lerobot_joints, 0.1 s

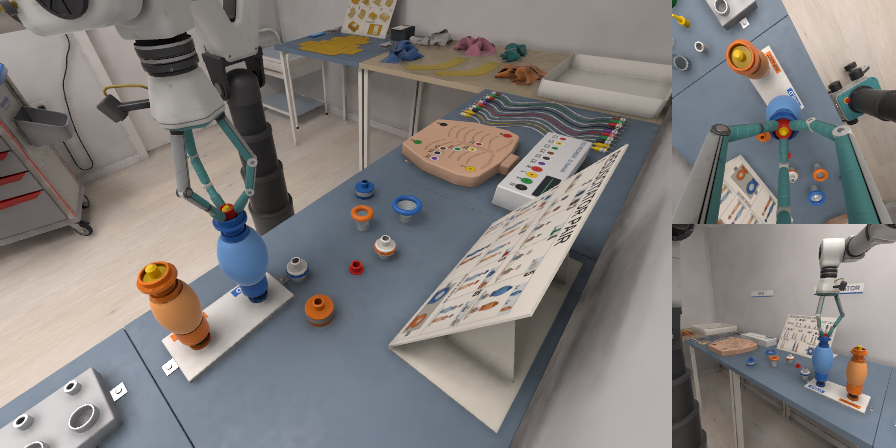R joints 63 71 -61 107 -98 95 96, 442 -334 239, 0 0 -100, -47 88 0, 18, tips 0 -16 199, 13 7 199, -14 8 199. Torso joints 471. Base. Camera 844 -484 540, -54 52 -67, 73 68 -6
{"j1.pos": 63.0, "j2.pos": 70.5, "j3.pos": -61.3, "j4.pos": 107.3, "j5.pos": -98.0, "j6.pos": 95.3, "j7.pos": 95.9, "grip.pos": 10, "thumb_x.pos": 0.0, "thumb_y.pos": -15.8, "thumb_z.pos": 198.8, "index_x.pos": 12.9, "index_y.pos": 7.2, "index_z.pos": 199.0, "middle_x.pos": -13.9, "middle_y.pos": 7.6, "middle_z.pos": 198.9, "t1.pos": 470.9, "forward.pos": 0.0, "left.pos": 0.0, "turn_left.pos": 0.0}

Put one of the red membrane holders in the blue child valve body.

{"j1.pos": 61.7, "j2.pos": 70.1, "j3.pos": -59.3, "j4.pos": 107.1, "j5.pos": -98.3, "j6.pos": 96.3, "j7.pos": 95.8, "grip.pos": 2, "thumb_x.pos": 0.0, "thumb_y.pos": -6.3, "thumb_z.pos": 195.9, "index_x.pos": -0.6, "index_y.pos": 0.2, "index_z.pos": 194.3, "middle_x.pos": -1.4, "middle_y.pos": 0.4, "middle_z.pos": 194.4, "t1.pos": 470.1, "forward.pos": -0.2, "left.pos": 0.1, "turn_left.pos": 0.0}
